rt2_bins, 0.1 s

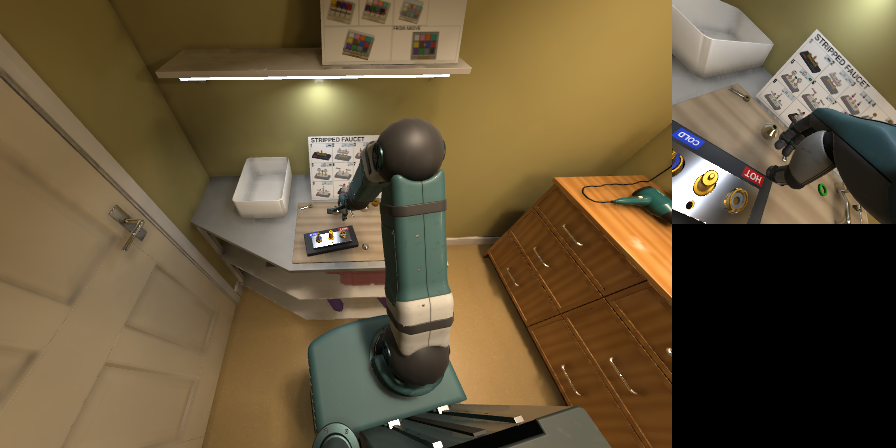R 594 3 129, 1 5 -100, 100 -9 1, 25, tips 15 26 124, 24 67 125, 6 67 125. Base. Head -12 52. Camera 14 157 821, 61 -13 -78, -21 -98 0

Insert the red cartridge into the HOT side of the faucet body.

0 132 110 128 130 128 119 187 128 128 128 128 128 128 128 128 128 128 128 128 128 128
